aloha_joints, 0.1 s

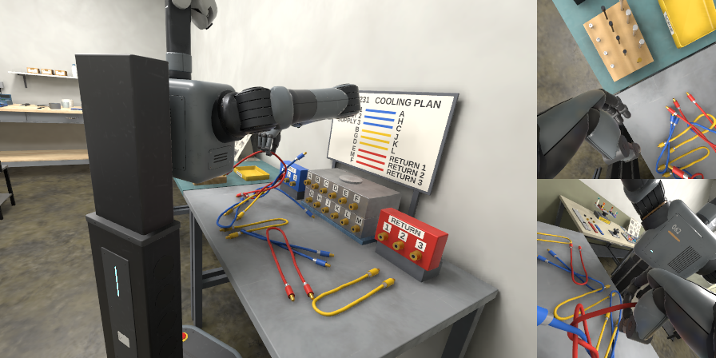R joints 88 56 -90 92 -45 103 53, 396 -106 1056, -15 0 -99, -99 4 15, 0, tips 18 36 106, 24 52 107, 6 45 63, -14 43 57. L joints 56 103 -65 109 -55 78 -99, 414 249 1057, -33 -80 -50, -20 -45 87, 48, tips 17 -15 123, 26 -79 124, 6 -79 124, -15 -79 121. Torso joints 679. Base. Camera -492 -557 1279, 85 43 -30, 47 -88 8
[0.971, 1.804, -1.140, 1.896, -0.959, 1.358, -1.734, 0.50, 0.017, -0.015, 0.123, 0.026, -0.079, 0.124, 0.006, -0.079, 0.124, -0.015, -0.079, 0.121, 1.535, 0.984, -1.574, 1.608, -0.778, 1.804, 0.930, 0.00, 0.018, 0.036, 0.106, 0.024, 0.052, 0.107, 0.006, 0.045, 0.063, -0.014, 0.043, 0.057, 0.679, 0.000, 0.000, 0.000]

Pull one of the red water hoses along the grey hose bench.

[0.970, 1.804, -1.140, 1.896, -0.959, 1.358, -1.734, 0.50, 0.017, -0.015, 0.123, 0.026, -0.079, 0.124, 0.006, -0.078, 0.124, -0.016, -0.079, 0.121, 1.537, 0.985, -1.573, 1.610, -0.778, 1.805, 0.932, 0.00, 0.020, 0.056, 0.096, 0.023, 0.035, 0.096, 0.006, 0.045, 0.063, -0.014, 0.043, 0.057, 0.679, 0.000, 0.000, 0.001]
